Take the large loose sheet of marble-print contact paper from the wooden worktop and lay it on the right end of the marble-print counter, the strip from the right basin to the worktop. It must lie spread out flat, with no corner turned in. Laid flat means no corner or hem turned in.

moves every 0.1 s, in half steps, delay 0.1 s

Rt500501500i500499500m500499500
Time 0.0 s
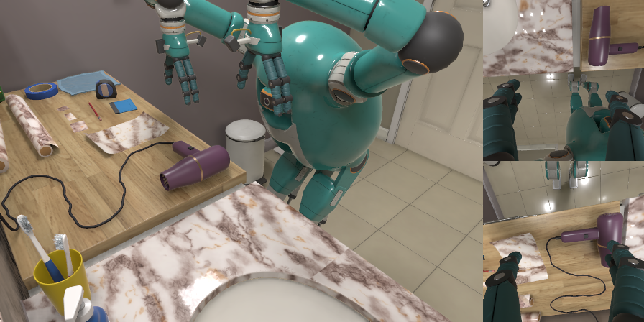C534 R460591470500600499554500416126t500425646i512574647m488574647e439545541 L510575420501600500446501584126t500575645i512426647m488426647e575540391

R495502507498502499500t500509500i500491500m500491500 L500502497
R490504518496506499500t500512500i500488500m500488500 L500504493504502501500
R481506533491512499500t500511500i500489500m500489500 L501508484508502503500e511522488
R471510548485520497500t500508499i500490499m500490499 L504512473509502504500e518530485
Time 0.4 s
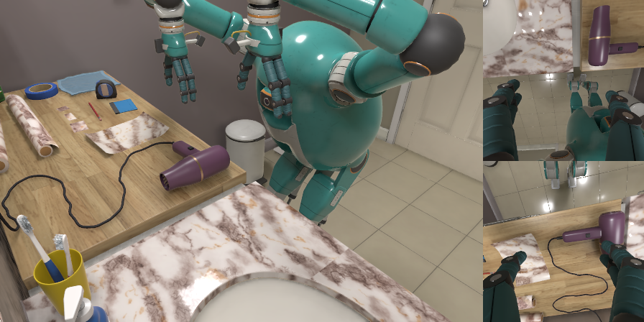C534 R458592474500600496550496413108t500436646i512562647m488562647e437546547 L510576418500600502447498585126t500575645i512426647m488426647e576542389

R468512556482524495500t500506500i500489500m500489500 L508518464512502504500
R469514554479526495500t500506500i500489500m500489500 L511522456514502505500
R473514549477528494500t500506500i500488500m500488500 L519526445514502508500
R473514545479528495500t500507500i500489500m500489500 L526530435513502509500
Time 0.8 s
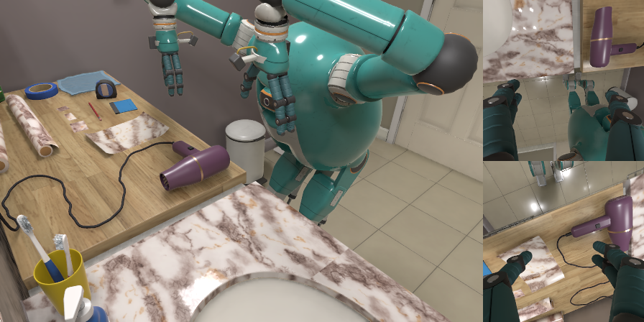C534 R452595484502598482534482408091t500443646i512551647m488551647e435550563 L512580411497599511449489585126t500575645i512426647m488426647e581547387

R476514542479528495500t500508500i500489500m500489500 L534530431511500508500
R477514540480528493500t500508500i500488500m500488500e521512588 L543530428509498509500
R477516540480528493500t500509500i500488500m500488500e527512587 L553528425504496508500
R479516541479528495500t500509500i500488500m500488500 L563524424498494506500
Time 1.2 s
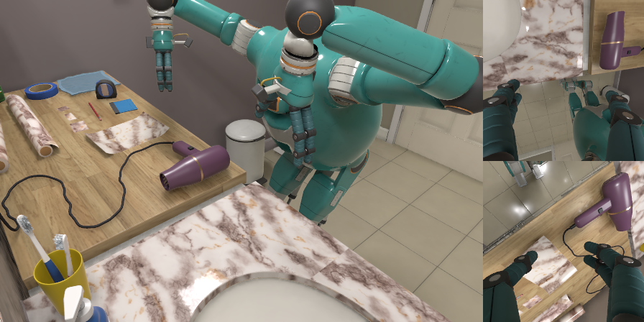C534 R446598493501594466512466407068t500452646i512537647m488537647e437554583 L521586395490598519449478583126t500575645i512426647m488426647e595556387

R478518538479528495500t500509500i500488500m500488500 L568518431495494504500
R479520537479528495500t500511500i500487500m500487500 L573510434492496501500
R478522536479528495500t500512500i500494500m500494500 L575502438488496499500
R478522536479526495500t500512500i500494500m500494500 L574496447485496497500e542526517
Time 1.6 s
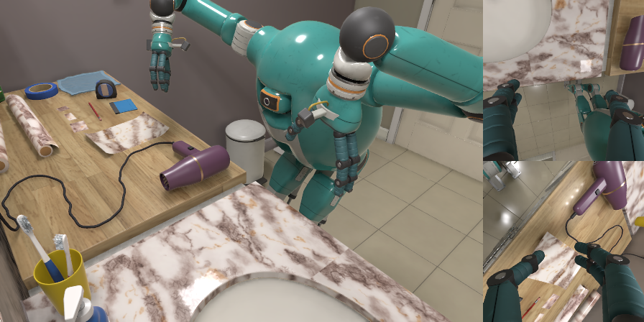C534 R442602500495587451491451413042t500464646i512523647m488523647e445558601 L536590380486598515447480582126t500575645i512426647m488426647e608563391

R479526537479526495500t500513500 L570490456485498494500e531518515
R480530535479528495500t500503499i500496499m500496499 L564486464483500493500e526506516
R479534534479528495500t500511496i500490497m500490497 L554484472484500491500e523498516
R479538534479528495500t500503499i500498499m500498499 L544482479487502491500e517490514
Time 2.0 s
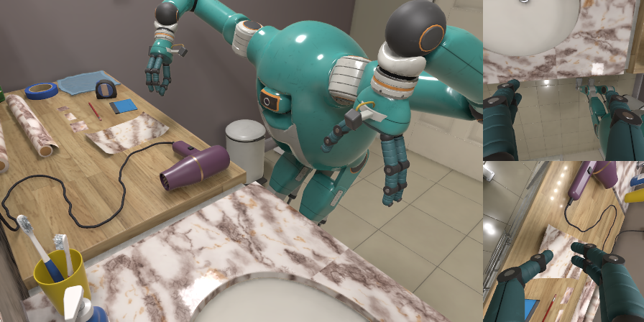C534 R437608508487578439472438426026t500475645i512519646m488519646e456561615 L551587371490599503445492583126t500575645i512426647m488426647e616566395

R481538528481526496500t500510497i500494498m500494498 L530484485490502493500e511486512
R485538521485522497500t500500502i500504502m500504502 L516490491493500495500e506488509
R487536518488518496500t500501500i500499500m500499500 L508494496e502492504
R488528514490514498500t500498502i500504501m500504501e521480505 L507496497498500499500e503492502
